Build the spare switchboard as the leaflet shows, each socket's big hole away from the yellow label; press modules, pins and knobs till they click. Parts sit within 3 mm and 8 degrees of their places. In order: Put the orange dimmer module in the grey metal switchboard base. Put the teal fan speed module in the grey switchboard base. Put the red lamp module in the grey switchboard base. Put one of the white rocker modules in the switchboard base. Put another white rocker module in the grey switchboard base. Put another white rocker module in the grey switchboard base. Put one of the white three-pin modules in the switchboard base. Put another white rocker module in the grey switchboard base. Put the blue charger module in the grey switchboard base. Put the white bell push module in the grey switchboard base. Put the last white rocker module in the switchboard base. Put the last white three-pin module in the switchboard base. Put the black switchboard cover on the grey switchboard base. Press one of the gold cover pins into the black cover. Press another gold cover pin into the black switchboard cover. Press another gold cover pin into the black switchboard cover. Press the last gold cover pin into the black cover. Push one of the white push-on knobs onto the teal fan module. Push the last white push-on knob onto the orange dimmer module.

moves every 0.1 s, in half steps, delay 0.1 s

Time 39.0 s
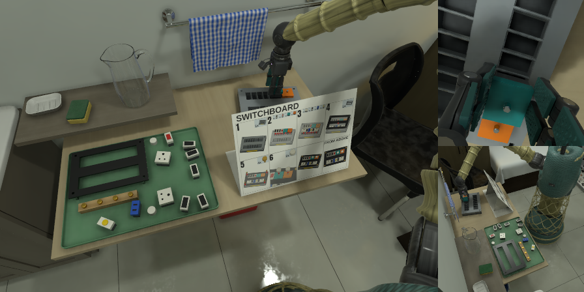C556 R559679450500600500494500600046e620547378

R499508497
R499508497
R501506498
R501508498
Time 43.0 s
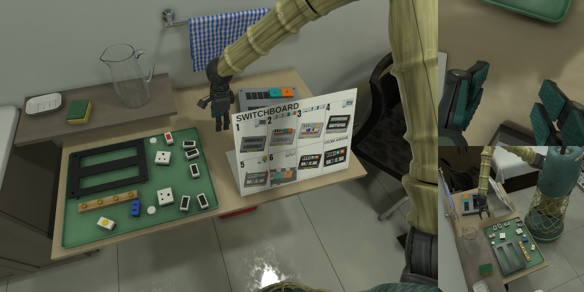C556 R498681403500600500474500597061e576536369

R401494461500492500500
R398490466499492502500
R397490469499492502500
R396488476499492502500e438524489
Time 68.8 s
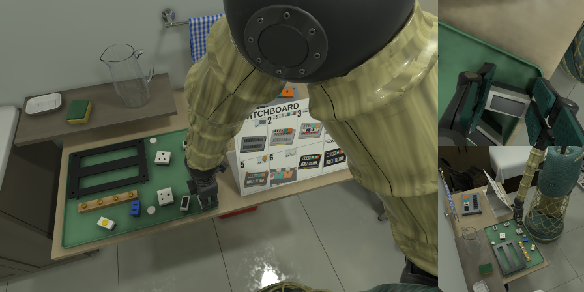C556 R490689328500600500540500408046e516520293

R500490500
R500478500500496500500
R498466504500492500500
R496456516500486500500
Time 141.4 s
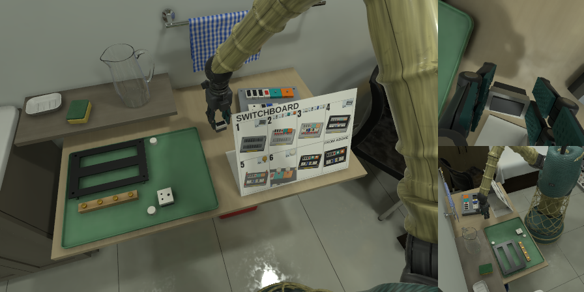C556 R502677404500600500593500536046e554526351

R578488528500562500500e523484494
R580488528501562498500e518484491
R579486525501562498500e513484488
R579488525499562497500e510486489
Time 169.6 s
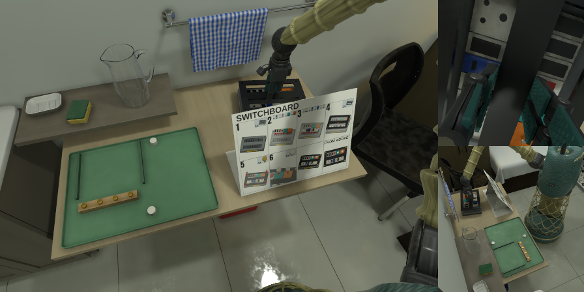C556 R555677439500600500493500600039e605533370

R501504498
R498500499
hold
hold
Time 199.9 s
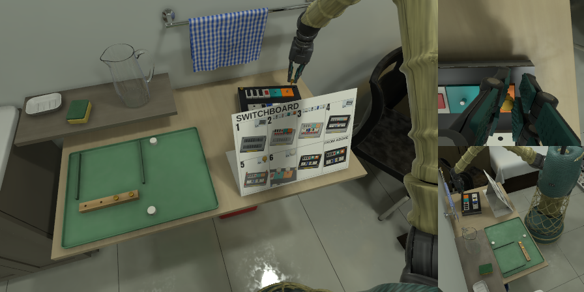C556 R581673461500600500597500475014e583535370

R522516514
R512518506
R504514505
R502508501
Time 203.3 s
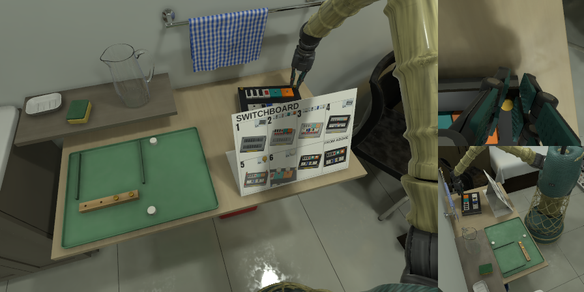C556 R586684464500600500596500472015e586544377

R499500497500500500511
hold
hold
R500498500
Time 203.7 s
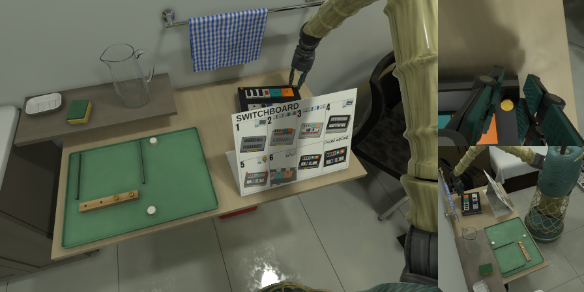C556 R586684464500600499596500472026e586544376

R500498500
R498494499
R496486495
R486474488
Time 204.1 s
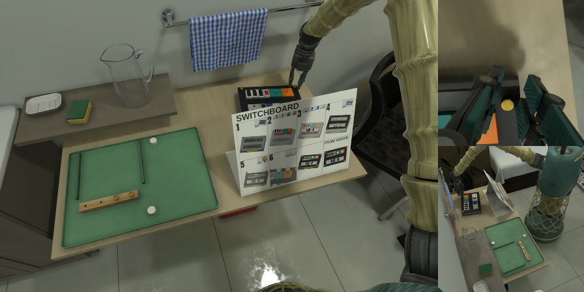C556 R585684464500600499596500472026e586544376

R472464479501498498503
R452462466501494498500
R433470452500492500500
R419482443500492500500
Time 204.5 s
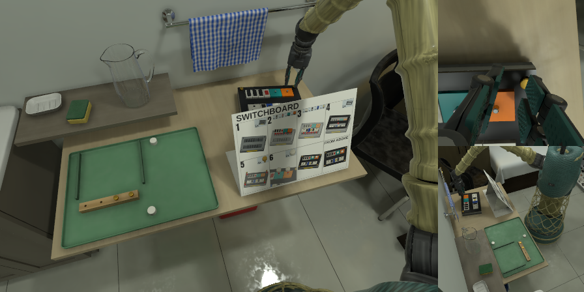C556 R578677459500600500597500475029e582538371

R413492437500492500500
R409500436500490500500
R412504439500490500500
R410504438499490502500
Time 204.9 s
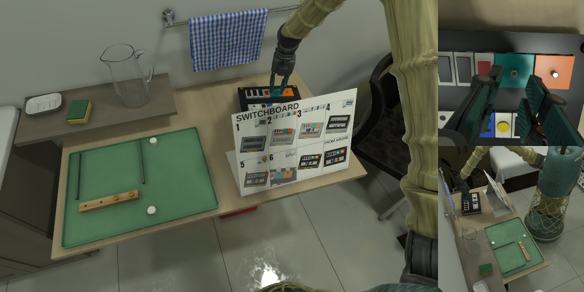C556 R559676445500600501598500482029e571531364

R408502435499490502500
R409500436500490500500
R411500437498488499500
R410502438497490501500
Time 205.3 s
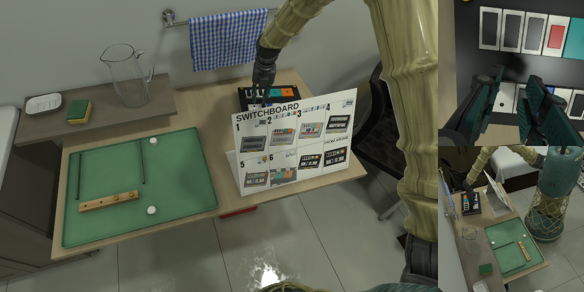C556 R539677431500600501599500489029e560528356

R408504437499490502500
R411504436500490500500
R411502437500490500500
R411502437499490502500
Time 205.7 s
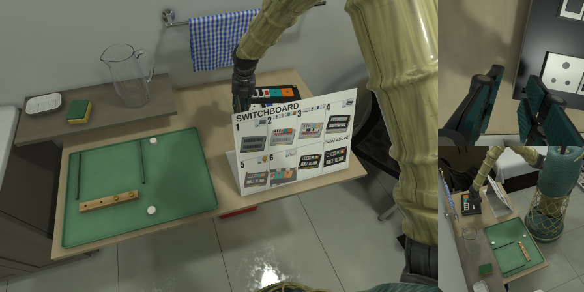C556 R519678418501600500600499497029e548527348

R411502437499490502500
R410502438500490500500
R409502437500490500500
R409502436499488502500
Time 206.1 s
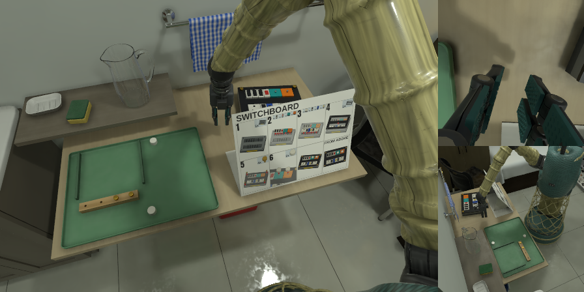C556 R499678404500600500600499505029e536527338

R414500436499490502500
R414500436500490500500
R413500433500490500500
R413498433499490502500
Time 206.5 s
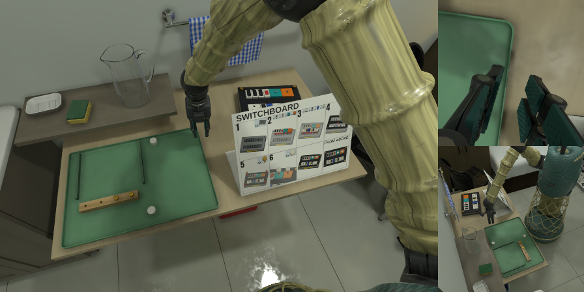C556 R480679389501600500599499513029e526528328

R413498433499490502500
R414498431500490500500
R416496432500490500500
R416494432499490502500
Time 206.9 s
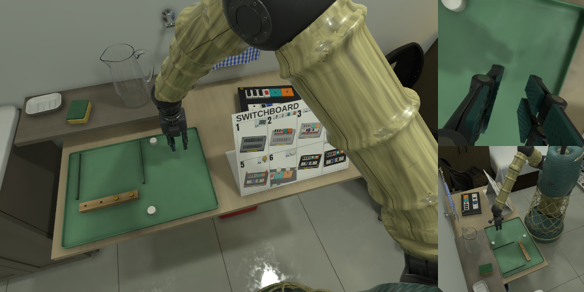C556 R461679374501600500598499520029e516530317

R416494432499490502500
R417494433500490500500
R415494429500488500500
R416494428499490502500
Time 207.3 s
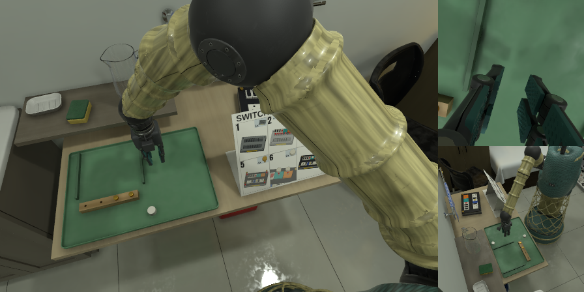C556 R443677359501600500596499528029e508533306

R418492429499490502500
R418492431499490502500e480516478
R419494429500490500500e487516500
R428502438500490500500e486520506
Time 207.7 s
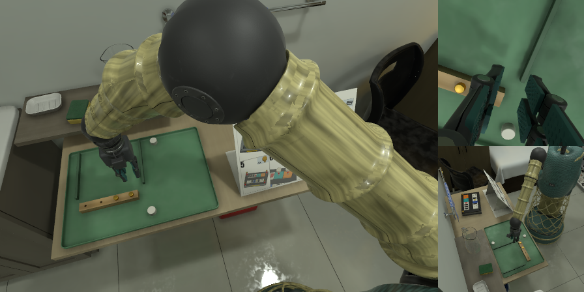C556 R425676343500600500594500535029e502537298

R439510448499492502500e485526508
R455516461499496502500e488524514
R473520475499498502500e489520512
R488516489499498502500e494512508
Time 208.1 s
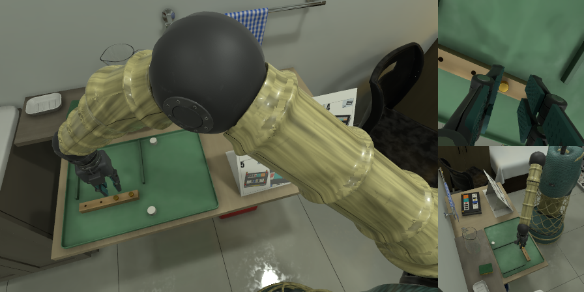C556 R413678333501600500592499540029e498542299

R496508498
R500504500
hold
hold
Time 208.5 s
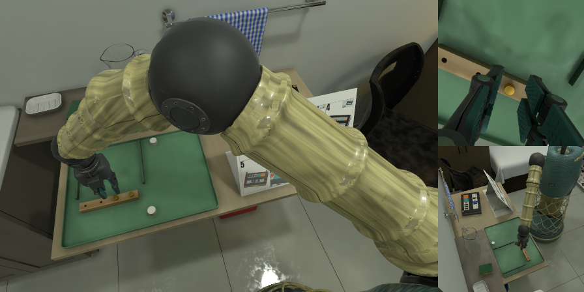C556 R412680332500600500591500541029e497544300

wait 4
R502500501
hold
hold
hold
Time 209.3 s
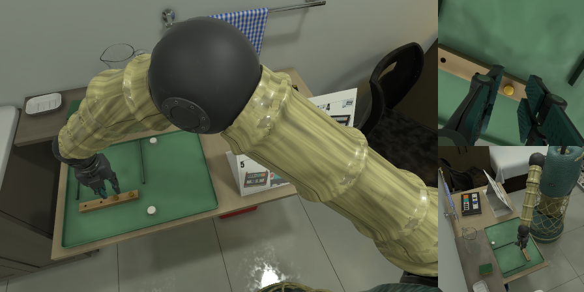C556 R412680332500600500591500541029e497544300

R500504500
R500510500
R502522501
R502530501
R500534500
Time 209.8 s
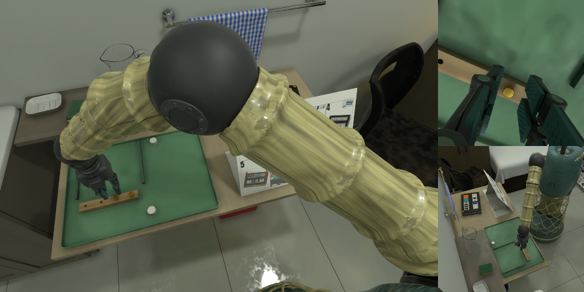C556 R412683332500600500591500541029e497545301

R500530500
R500520500
R500510500
hold
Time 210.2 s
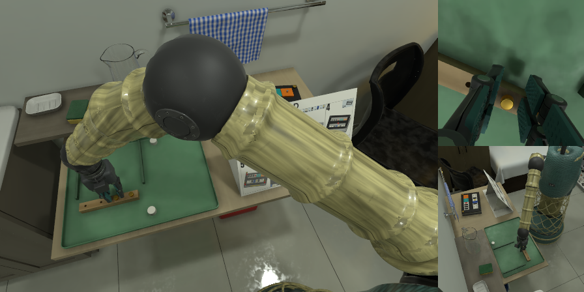C556 R412689333500600500591500541029e494549302

hold
R500498500500500500478
hold
hold
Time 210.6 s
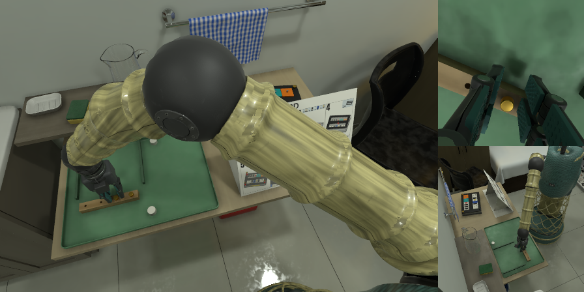C556 R412690333500600500591500541024e494550302

R501500498
hold
hold
R500500500
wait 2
R500498500
R500494500
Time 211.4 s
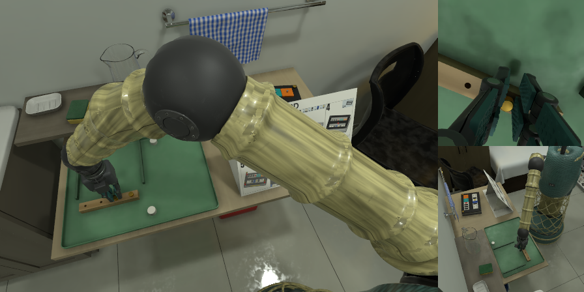C556 R412690333500600500591500541015e494549302

R500486500
R502478501
R505468503500504500500
R512460508500506500500
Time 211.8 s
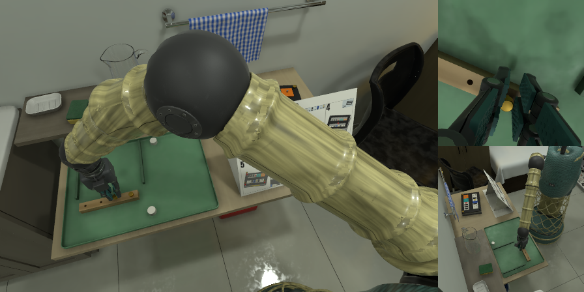C556 R412686333500600500592500540015e495548301

R523456516500510500500
R538458526500516500500
R554466539501524498500
R568474548501528498500
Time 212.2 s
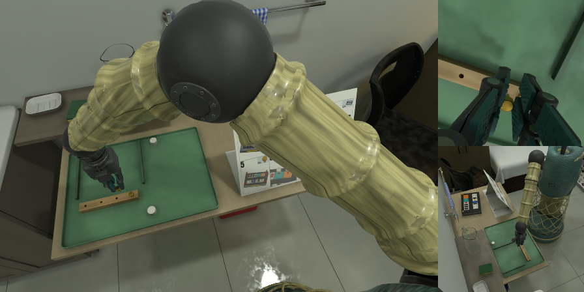C556 R419677337499600500595501531015e500540301

R579486556500530500500
R587496563498534499500
R590502566499534497500
R591506564501534498500
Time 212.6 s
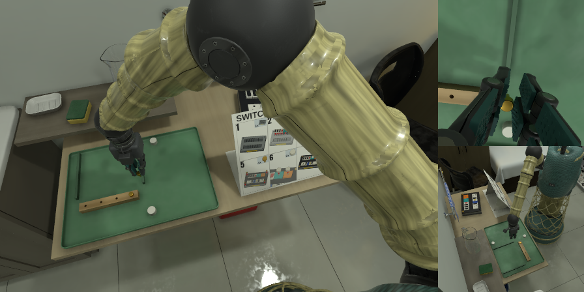C556 R436675350499600500600501507015e508532305

R590504562501534498500
R593502564500534500500
R593504564500534500500
R592504561501534498500
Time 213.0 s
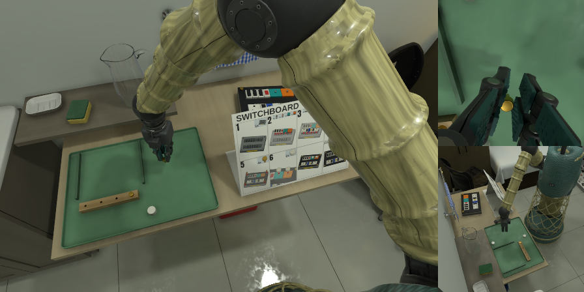C556 R456676365499600500598501481015e515528311

R593502559501534498500
R594502557501534498500
R597504556501532498500
R597504556501534498500
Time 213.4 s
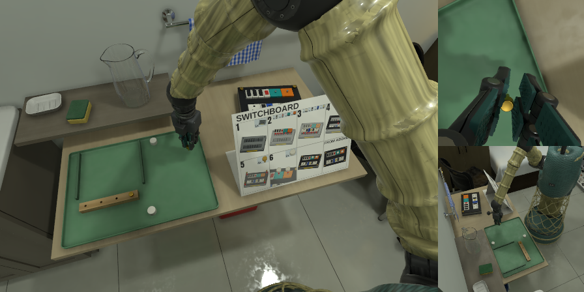C556 R477677378500600500590500457015e522525318

R596502554500534500500e541490539
R598502550500534500500e543490540
R601502549501534498500e539492533
R601502545501534498500e536494530
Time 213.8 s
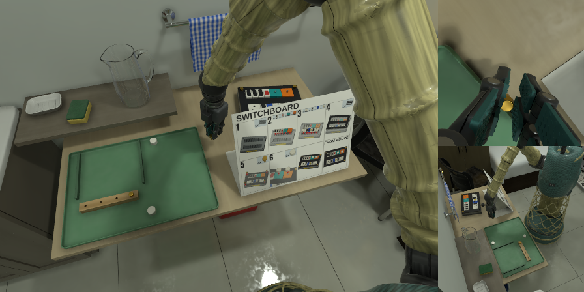C556 R499677390499600500576501435015e531522327

R600500542501534498500
R602498541501534498500
R604498538498534499500
R605498536498532499500
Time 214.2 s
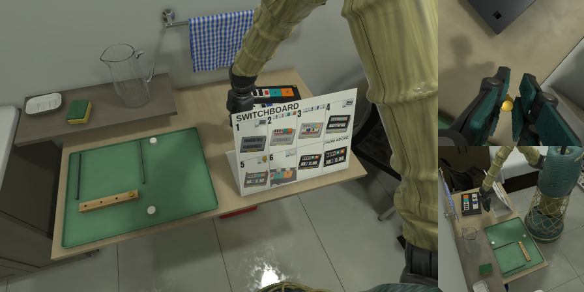C556 R521678399499600500557500418015e540521334

R605496536501532498500
R603494535501534498500
R603494532501534498500
R605494531501534498500
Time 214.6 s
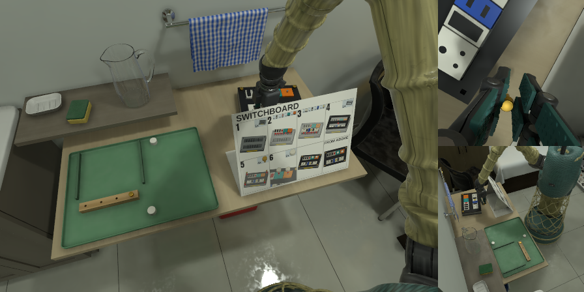C556 R544677408499600500534500406015e550519340

R603494531501532498500
R600494529501532498500
R595492526501530498500
R587494522501526498500
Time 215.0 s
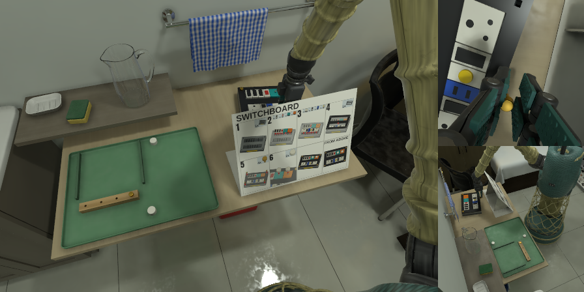C556 R567676414499600500510500400015e560519346

R579496520501524498500
R570498520498520499500
R557500516498514499500
R545504512501510498500
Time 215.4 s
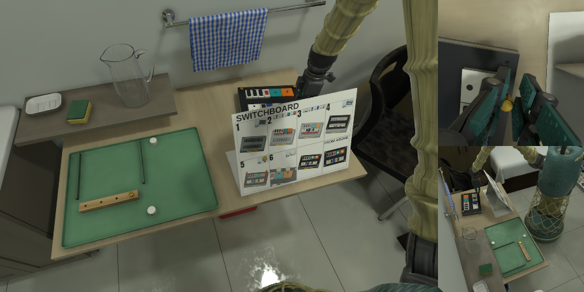C556 R584675419499600499493499400015e567520350

R532506507
R523508503500502500500
R513510502500502500500
R506508501
